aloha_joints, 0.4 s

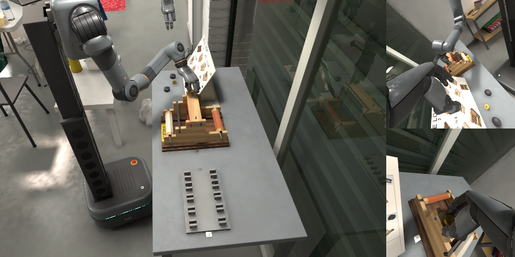R joints 11 10 -38 93 -21 -109 107, 492 -166 210, 0 0 -100, 28 -96 0, 35, tips 17 21 124, 26 73 125, 6 72 124, -13 41 64. L joints 40 77 -39 105 120 -71 -72, 513 238 390, 7 -8 -99, 16 98 -7, 52, tips 17 -12 124, 27 -81 125, 6 -81 125, -13 -40 66. Torso joints 900. Base. Camera 43 -1276 1105, 27 66 -70, 93 -38 0
[0.699, 1.337, -0.687, 1.839, 2.092, -1.231, -1.260, 0.54, 0.017, -0.012, 0.124, 0.027, -0.081, 0.125, 0.006, -0.081, 0.125, -0.013, -0.040, 0.066, 0.193, 0.168, -0.655, 1.626, -0.368, -1.899, 1.865, 0.36, 0.017, 0.021, 0.124, 0.026, 0.073, 0.125, 0.006, 0.072, 0.124, -0.013, 0.041, 0.064, 0.900, 0.000, 0.000, 0.000]

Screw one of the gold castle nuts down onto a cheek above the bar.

[0.702, 1.336, -0.687, 1.838, 2.092, -1.233, -1.259, 0.54, 0.017, -0.013, 0.124, 0.027, -0.081, 0.125, 0.006, -0.081, 0.125, -0.013, -0.040, 0.066, 0.097, 0.474, -0.754, 1.893, -0.232, -1.523, 1.432, 0.37, 0.017, 0.021, 0.124, 0.026, 0.073, 0.125, 0.006, 0.072, 0.124, -0.013, 0.040, 0.066, 0.899, 0.000, 0.000, 0.000]
